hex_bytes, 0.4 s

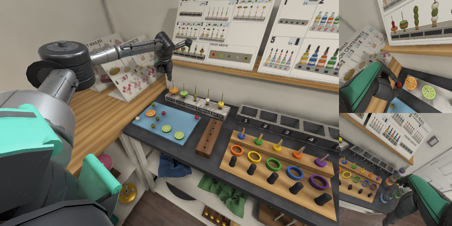R 383 233 88, 0 100 0, 65 0 76, 96, tips 15 -12 123, 21 106 124, 4 106 125, -13 107 122, -28 104 102. L -35 358 688, 7 100 2, 30 -1 -96, 7, tips 15 -30 125, 15 -60 126, 6 -44 69, -10 -41 61, -22 -40 55. Base. Head 41 35. Camera 515, -6 66 75, 100 9 0

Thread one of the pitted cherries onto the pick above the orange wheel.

8008008008008008000008008008008008008008008008008008008008008008008457D27EA800800800FFF800800800800800800800800800800800800800800800800800800800800
